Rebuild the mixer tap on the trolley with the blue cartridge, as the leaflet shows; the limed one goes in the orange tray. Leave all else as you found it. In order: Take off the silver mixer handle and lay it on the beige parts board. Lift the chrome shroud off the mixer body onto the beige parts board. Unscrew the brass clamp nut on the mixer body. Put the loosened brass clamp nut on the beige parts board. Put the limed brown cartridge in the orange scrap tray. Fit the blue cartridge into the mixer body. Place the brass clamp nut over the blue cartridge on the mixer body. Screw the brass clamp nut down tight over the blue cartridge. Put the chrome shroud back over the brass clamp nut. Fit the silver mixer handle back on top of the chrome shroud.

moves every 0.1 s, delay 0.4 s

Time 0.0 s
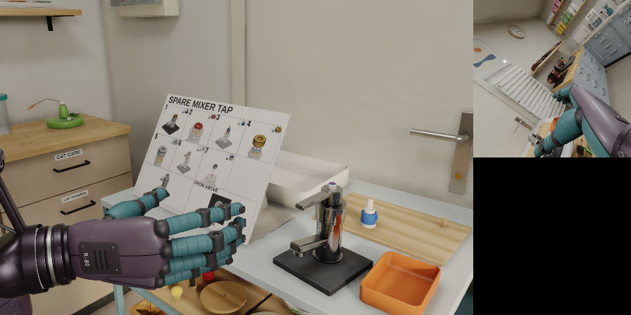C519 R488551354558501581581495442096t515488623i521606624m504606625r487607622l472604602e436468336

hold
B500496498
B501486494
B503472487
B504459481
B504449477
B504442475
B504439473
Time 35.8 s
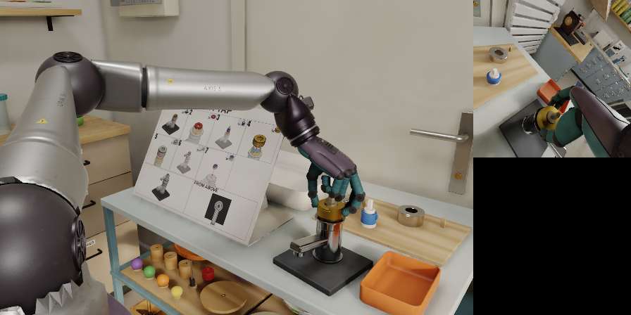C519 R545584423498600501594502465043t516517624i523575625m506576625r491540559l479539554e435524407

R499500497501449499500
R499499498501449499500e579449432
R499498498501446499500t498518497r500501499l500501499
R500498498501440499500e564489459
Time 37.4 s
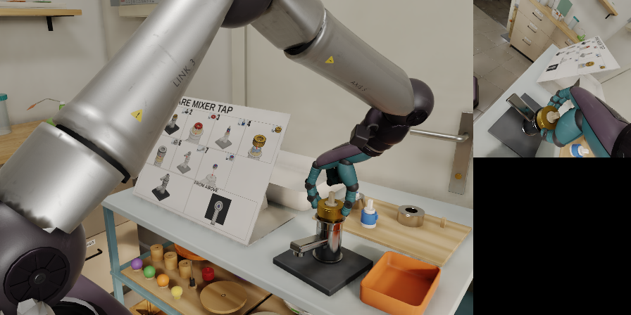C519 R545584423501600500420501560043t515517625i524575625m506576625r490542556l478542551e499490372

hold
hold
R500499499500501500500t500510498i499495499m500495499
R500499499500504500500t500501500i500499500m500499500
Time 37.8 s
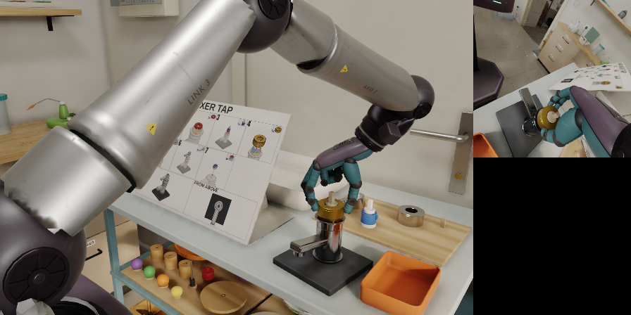C519 R545584423500600500405500532043t515517624i524575626m506576625r490542556l478542551e504498375

R500499499500515500500t500498500i500502500m500502500
R500499499500529500500t500496500i500504500m500504500e490483493
R500499499500547500500t500492500i500508500m500507500r500499502l500499501
R499499499500560500500t501493500m500507500r500499504l501498503
R499499499500568500500t501496500i500504500m500503500l501498506e464461484
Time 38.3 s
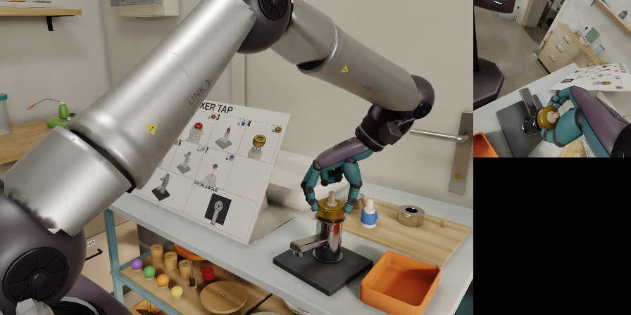C519 R545584423500600500405500533044t514517624i524576626m506577625r490542556l478542551e504498375

R499499498500571499500t501500500i499500500r500499506l500500504
R499499499500572499500m500499500r500499505l500499502
R499499498500572499500r500499505l500500502e451471492
R499499498500570499500r500500502
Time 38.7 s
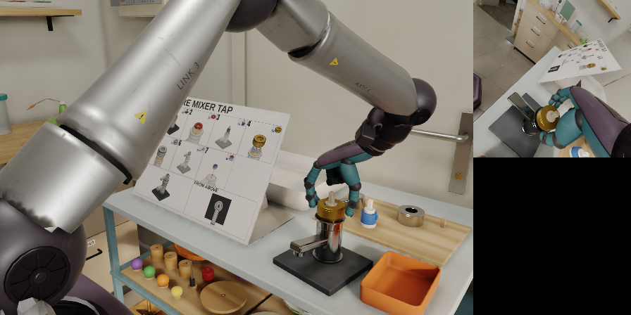C519 R545584423500600499429500570059t514510625i524584626m506584625r490541558l478541552e499490371

R499499497500567499500r500500502
R499499498500561499500l500500501e447496520
R500500499500555499500
R500499500500551499500
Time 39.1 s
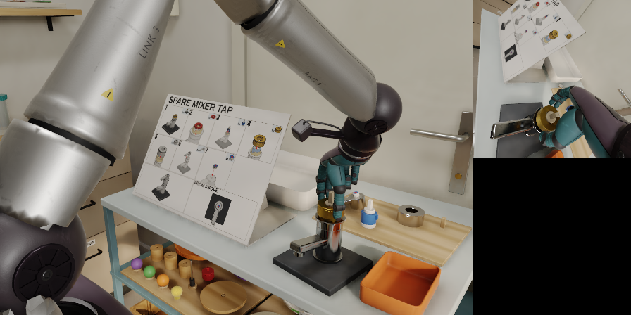C519 R545584423499600499502501600059t515510624i523584626m506584625r490540564l478540557e485478367

R500499500500550498500l501500501e418549566
R500497501499550498500
R499495502499551497500l501499501
R499494502499554497500
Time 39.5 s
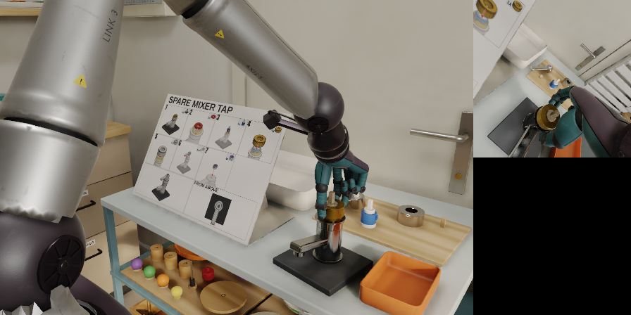C519 R545584422498600499568502574059t515510624i523584626m506584625r490540566l478540558e468476372

R499495501499558498500
R499497500499563499500e486593538
R500499500498568499500
R499500499498571499500
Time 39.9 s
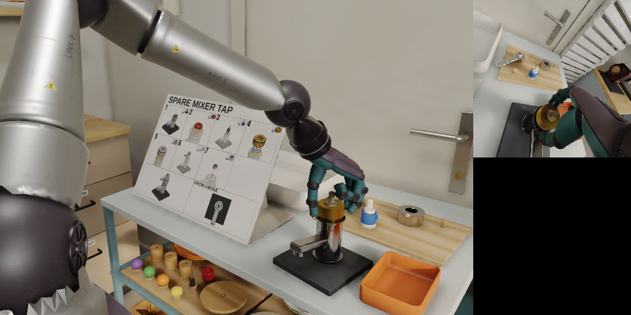C519 R545585422498600500597502525059t515510624i523584626m506584625r490540566l479540559e443494393

R499500498498573499500
R499500497498567500500e561527510
R499500497498558501500t500501500m500499500
R499500497498542501500t500512500i500489500m500488500
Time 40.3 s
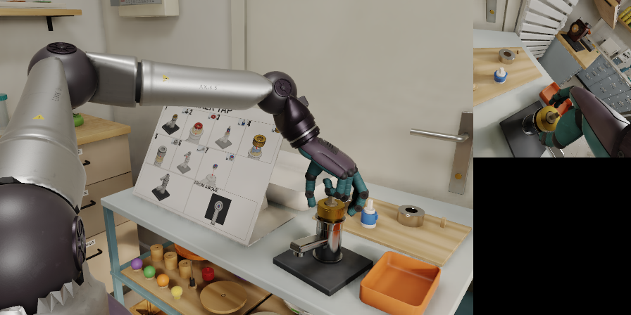C519 R545583423499600502590502457059t515510624i523584626m506584625r490540566l479539560e435524407

R499499497499525501500m500488500
Rt500511500i500488500m500488500
Rt501503499i500501499m500500499r500500499
R499500499500491501500t501510498i499499499m500498498r500500497l500500498
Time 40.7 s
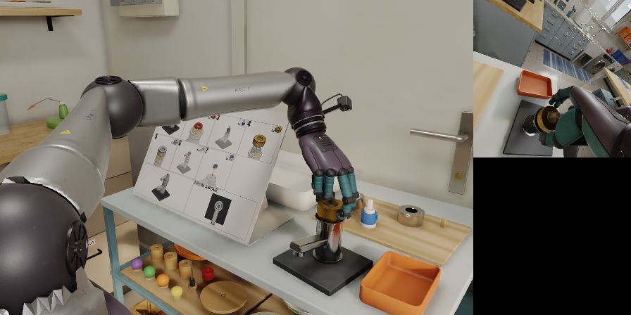C519 R545584423501600501535501407059t515510624i523584626m506584625r490540566l479539560e451534411

R499500499500477501500t502517496i499495498m499495497l500500497
R500499499500460500500t501517497r500500497e458497500
R500499498500445500500t500518497i499490499m500491498r500500497l501500497
R500498498500434500500t499517497r500500497e440481491
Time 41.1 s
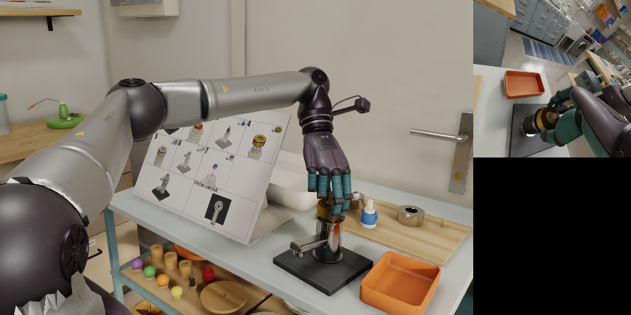C519 R545583423500600500515500401045t515515625i524575626m507575626r490540566l479539560e458535411

R500498498500429499500r500500497l501501498
R500498498500429499500r500500497l500500498
R500498498500432498500e481432473
R500499498500436499500t499518497i500492499r499501497l500500498
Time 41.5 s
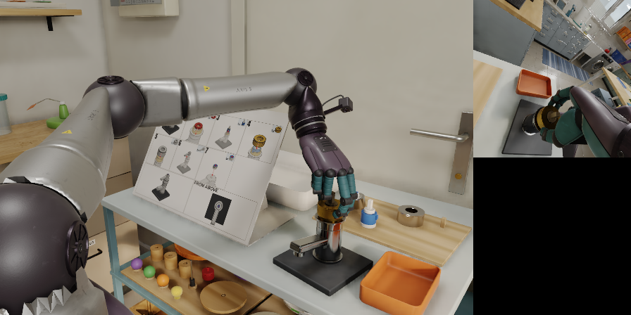C519 R545584423499600501549501413043t516517624i523576625m506576625r490540562l479539556e447533411

R500499498500441499500
R500500497501444499500
R499500497501447499500r500501499l500501499e572412433
R499499498501448499500
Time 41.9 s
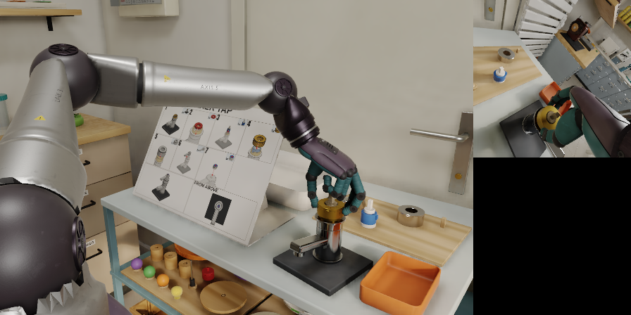C519 R545584423498600500597502475043t516517624i523575625m506575625r491540559l479539554e434518405

R499498498501449499500
R499497499501445499500t498517497r500502499l500501499e573471443
R500497499502440499500
R500497499502434500500i498490498
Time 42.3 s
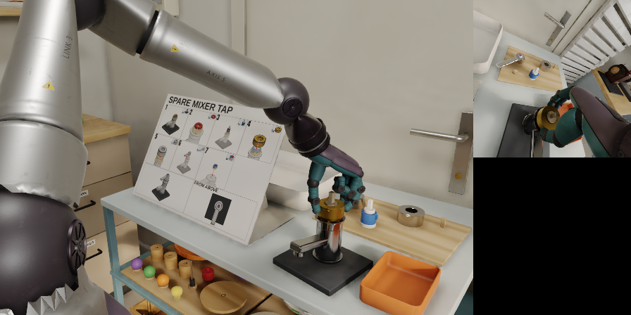C519 R545584423498600500592502539043t516517624i525575625m506575625r490541557l479540552e449488388

R500497499502430500500e554515491
R501498499502427501500
R501498498502427501500
R501498498502427502500e548538512
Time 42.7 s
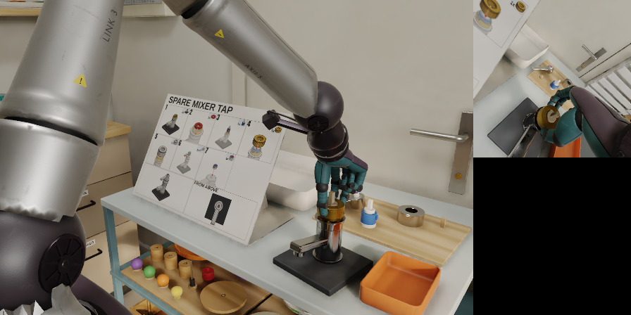C519 R545584423499600498553502585043t515518624i525576626m506576625r490543556l478541551e473475369

R500498497501427502500
R500498497501432501500
R501498498500441501500
R501498498500456501500
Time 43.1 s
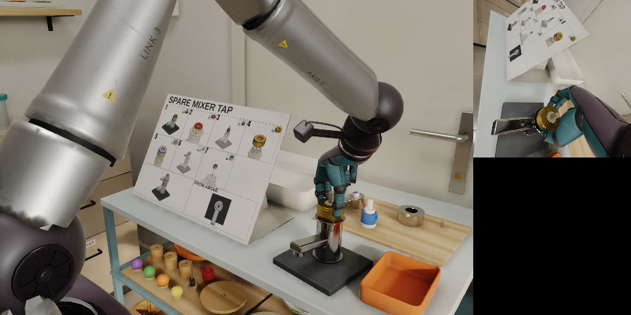C519 R545584423501600499476501597043t515517624i524575625m506575625r490543556l478541551e490481368

R501498498500474501500
hold
hold
hold
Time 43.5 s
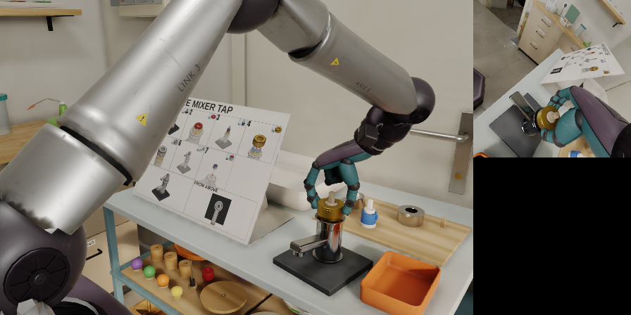C519 R545584423501600500415501552043t515517624i524575625m506575625r490543556l478541551e502493373

hold
R500498499500501500500t501509499i499496499m500496499
R500498499500504500500t500499500i500499500m500499500e498500502
R500498499500515500500t500498500i500502500m500502500e494492498
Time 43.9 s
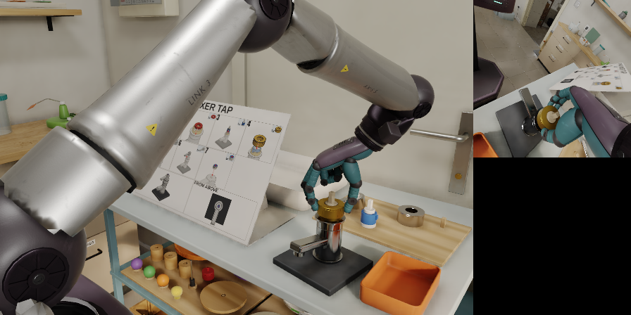C519 R545584423500600500405500532043t514517624i524575625m506576625r490543556l478541551e504498375

R500499499500530500500t500496500i500504500m500504500
R500499499500547500500t500493500i499507500m500507500r500499502l500499501
R500499498500560500500t501494500r500497503l501498505e473464484
R499499499500567500500r500498506
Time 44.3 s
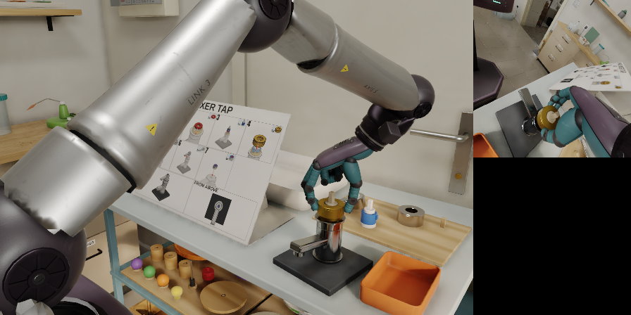C519 R545583423500600500406500534045t514516624i524577625m506577626r490543556l478541551e504497375

R499499499500571500500t501499500r500499504
R499499499500572500500l500500502
R499499498500572499500r500500502l500500502e451471492
R499499497500569499500
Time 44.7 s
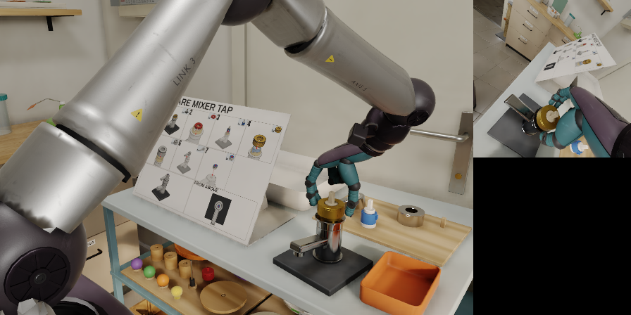C519 R545583423500600499436500577059t515510624i524583625m506584625r490541558l479540554e499490371

R499499497500565499500r500500502l500500502
R499500498500560499500r500500502e447496520
R499500499500555499500r500500502l500500502
R499500500499552499500r500500502
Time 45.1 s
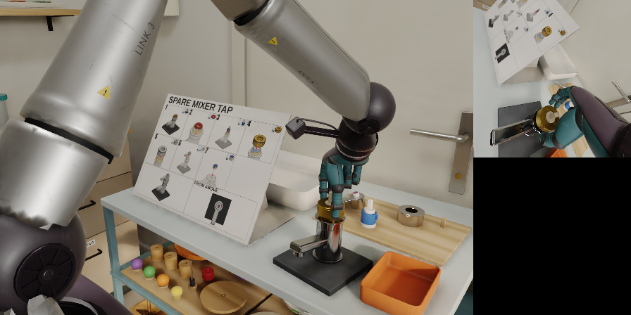C519 R545583423499600499512501599059t515509624i524584625m506584625r490540562l479539557e485478367

R500498500499551498500
R500497501499551498500e413572573
R500495502499551497500
R499494502499554497500
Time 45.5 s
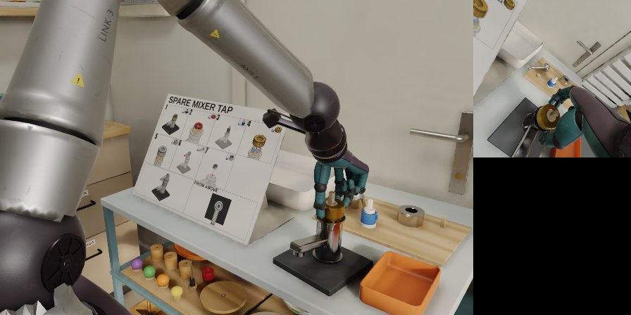C519 R545584422498600500572502569059t515509624i524584625m506584625r490540565l478539559e469475371

R499495502499558498500
R499497501499563498500e485593538
R499499500498568499500
R499500499498571499500
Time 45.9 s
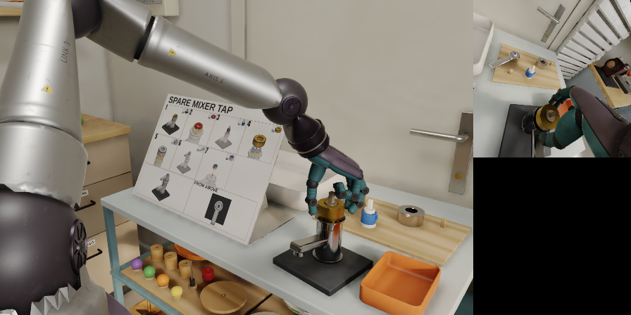C519 R545584422498600500598502517059t515509624i524584625m506584625r490540566l478539560e443494393

R499500498498573500500e555543517
R499500497498567500500
R499500496498558500500t500501500i500499500m500499500
R499500497498542501500t500512500i500488500m500488500
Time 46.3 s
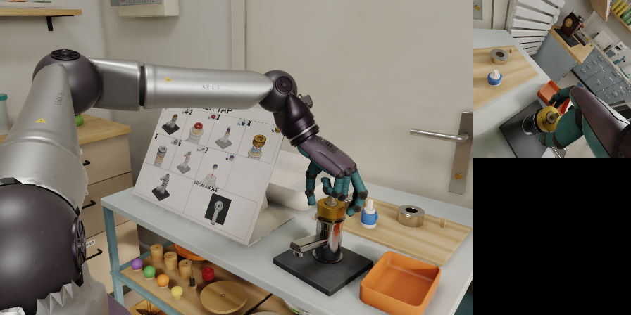C519 R545583424499600502586502448059t515509624i524584625m506584625r490540566l478539560e435523406

R499500497498526501500
Rt500511500i500489500m500488500
R499500498500503501500t501500500i500499500m500499500
R499500499500491501500t501508499i499497499m500497498r500500499l501500499
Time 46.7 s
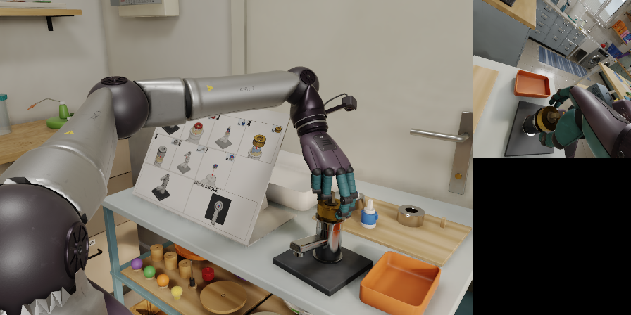C519 R545583423501600501529501404058t515510624i524583625m506583626r490540566l478539560e451534411

R499500499500476501500t502515497i499495498m500494497r500500497l501500497e475500501
R499500499500459501500t501519496i499492498m500492497
R500499499500444500500t500517497r500500497l501500497e445491497
R500498499500434500500t500517497i499490499m500490498r500500497l501500498
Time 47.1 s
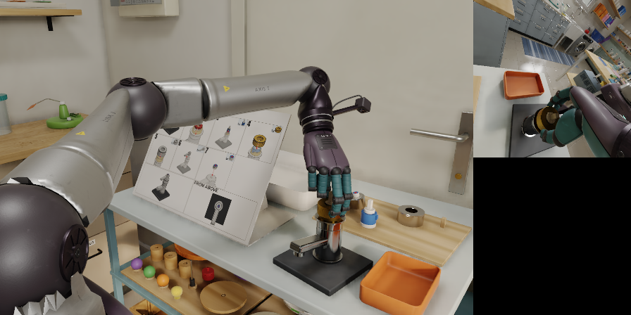C519 R545583423500600500514500401045t515515625i524575626m506576626r490540566l478539560e459535411

R500498499500429499500l500500498e446468486
R499498498500430499500t500517497r500500497l500500498
R499499498500432499500
R499499498500436499500r500501497l500501498
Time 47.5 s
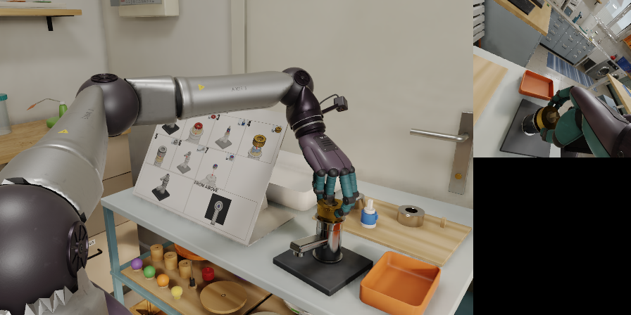C519 R545583423499600501558501418043t516517624i524575625m506575625r490540562l479539556e448533411

R499500498501441499500
R499500498501445499500e554405443
R499500497501447499500t499518497m501491498r499501499l500501498
R499500498501448499500e582429428
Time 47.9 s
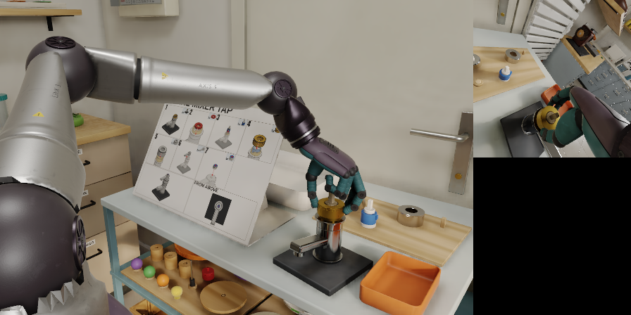C519 R545583423498600500599502484043t516517624i524574625m506575625r491540559l479539554e434518405

R499499498501449499500
R499498498501446499500t498518497r500501499
R499498498501441500500
R500498499502435500500e557503476
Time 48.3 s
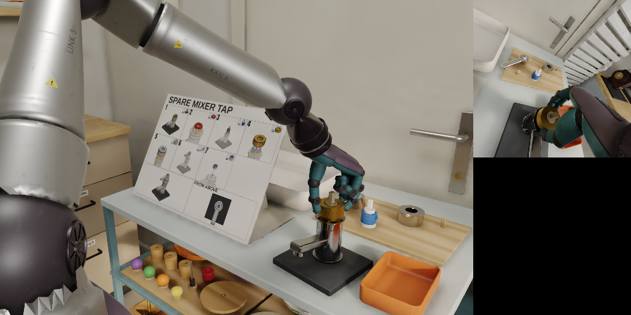C519 R545584423499600499589502545043t517517624i524574625m506575625r490541557l479541552e448488388

R500498498502431500500
R500499498502428501500
R500499498501427501500
R501499497501427501500e548537512
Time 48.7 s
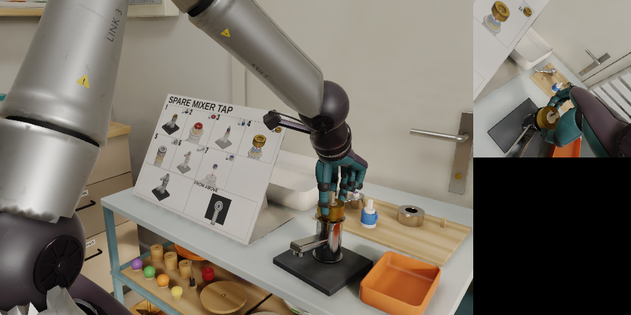C519 R545583423500600498546502589043t515517624i524575626m506576626r490542556l478541551e473475369

R501499497501427501500
R501499497501431502500
R501499497500440502500
R501499497500455501500
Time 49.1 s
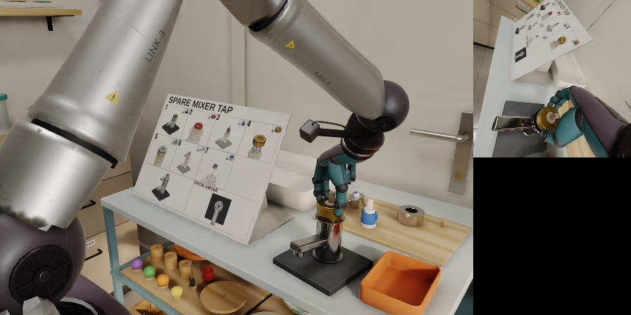C519 R545583423501600499468501595043t515516624i524574626m506575626r490542556l478541551e489480367

R501499497500473501500
R501499498t501518497r500501499l500501500
R501499498
Re500504504
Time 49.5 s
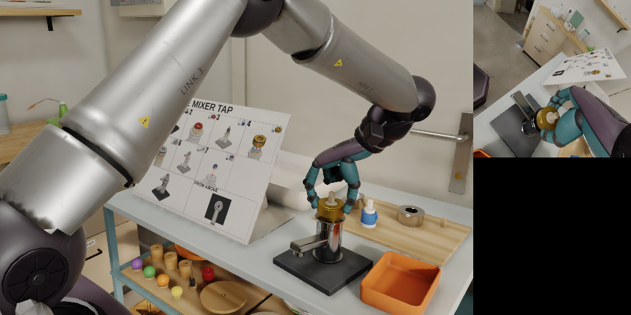C519 R545583423500600500412500547043t515517624i524574626m506575626r490542556l478541551e502493372

hold
hold
hold
R501499498500501500500t502514498i499492499m500492498
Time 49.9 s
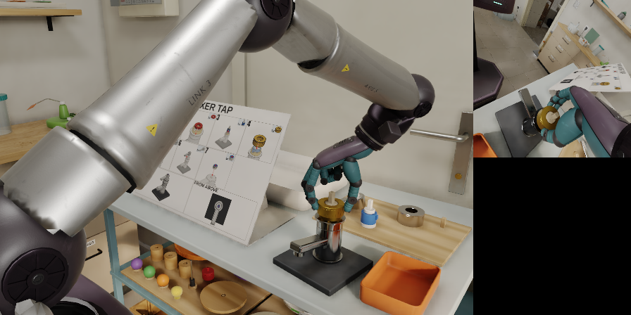C519 R545583423500600500405500532043t514517624i524574626m506575626r490543556l478542551e504497374

R501499498500504500500t501505499i499497499m500497499
R501499498500515500500t500499500i500501500m500501500
R500499498500529500500t500497500i500503500m500503500
R500499499500547500500t500495500i500504500m500504500
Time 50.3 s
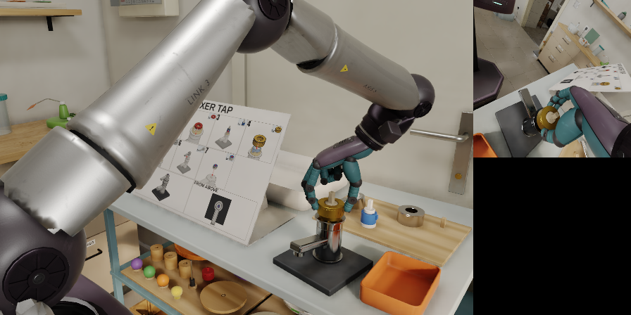C519 R545583423500600500405500532043t514517624i524574626m506575626r490543556l478542551e504498375

R500499499500560499500t500492500i499509500m500508500r500499502l500499501e472464484
R500499499500568500500t500495500m500506499r500498506l501498505
R499499499500571500500i499504499m500503499r500499505l500498504
R499499499500572500500t501500500r500499503l501498506e454465489
